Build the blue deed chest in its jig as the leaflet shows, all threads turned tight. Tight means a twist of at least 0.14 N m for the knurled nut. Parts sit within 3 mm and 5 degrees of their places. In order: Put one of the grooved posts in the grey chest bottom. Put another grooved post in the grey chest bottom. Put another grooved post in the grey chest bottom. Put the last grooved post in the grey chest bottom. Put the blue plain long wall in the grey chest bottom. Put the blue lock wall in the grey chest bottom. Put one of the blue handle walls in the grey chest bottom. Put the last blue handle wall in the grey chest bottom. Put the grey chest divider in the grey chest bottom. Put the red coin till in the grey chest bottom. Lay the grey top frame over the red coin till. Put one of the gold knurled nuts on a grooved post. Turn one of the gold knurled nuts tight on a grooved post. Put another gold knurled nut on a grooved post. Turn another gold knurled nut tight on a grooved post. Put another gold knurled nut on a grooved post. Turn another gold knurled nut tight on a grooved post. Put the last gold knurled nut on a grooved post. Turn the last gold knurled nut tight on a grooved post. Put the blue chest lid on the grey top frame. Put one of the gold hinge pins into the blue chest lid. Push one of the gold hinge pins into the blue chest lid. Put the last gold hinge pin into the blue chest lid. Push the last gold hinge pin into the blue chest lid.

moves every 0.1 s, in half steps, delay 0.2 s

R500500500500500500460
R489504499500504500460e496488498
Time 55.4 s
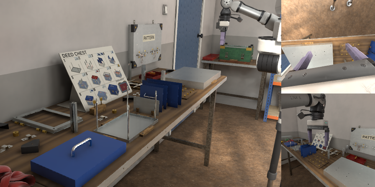C516 R627539653500600499466499406110e704517622

R469512500500510500460e483478501
R439522499500516500500e463480516
R409532498500524500460e441486529
R389540500500532500463e422486538
R380542497501536502500e411486537
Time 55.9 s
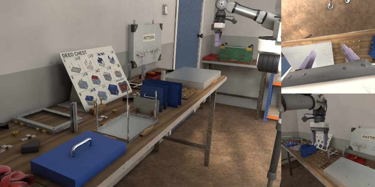C516 R614544653500600499455499411070e696513625

R375544499501536502500e402504542
R375544499501536502500
R372546498501536502500
R372544498501536502500
R375544499501536502500e385508514
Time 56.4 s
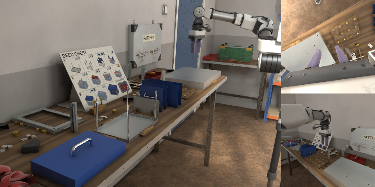C516 R581556652500600500428500431048e669513635

R375546499501536502500e386510505
R384542499501534502500e389516500
R397536499501530502500e401520495
R421528499501522502500e425518493
R446520499501514502500e449514493
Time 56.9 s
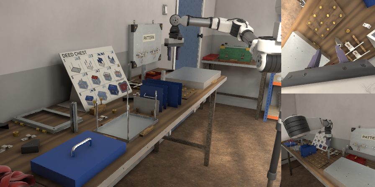C516 R549567651501600500410501457048e638517636

R472512501501508502500e471508496
hold
R498500501
hold
hold
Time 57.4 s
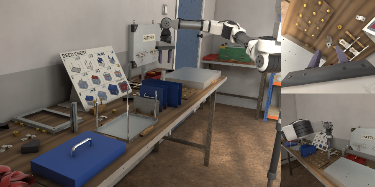C516 R542570651500600501407500464048e631519635

R497512500500504500500
R492528497497512500500
R490546495497512500500
R495558497
R499560498e501522507
R500556500
